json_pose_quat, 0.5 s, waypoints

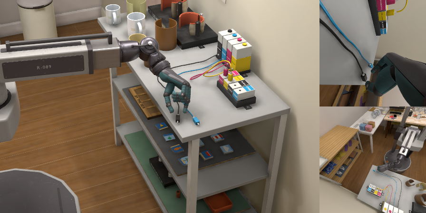R 665 -162 36, -23 -68 -69, 95 -32 0, 12, tips 15 26 122, 15 70 123, 7 36 87, -8 31 78, -18 32 70. Base. Camera 250 -1534 1105, 20 78 -59, 97 -25 -1
{"arm": {"position": [0.665, -0.162, 0.036], "rotation": [0.227, 0.747, 0.537, -0.319], "gripper": 0.012, "thumb": [0.015, 0.026, 0.122], "index": [0.015, 0.070, 0.123], "middle": [0.007, 0.036, 0.087], "ring": [-0.008, 0.031, 0.078], "little": [-0.018, 0.032, 0.070]}, "base": [0.000, 0.000, 0.000]}

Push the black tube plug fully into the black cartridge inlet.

{"arm": {"position": [0.663, -0.168, 0.013], "gripper": 0.003, "thumb": [0.015, 0.032, 0.121], "index": [0.015, 0.066, 0.122], "middle": [0.007, 0.036, 0.086], "ring": [-0.008, 0.031, 0.076], "little": [-0.018, 0.033, 0.071]}}
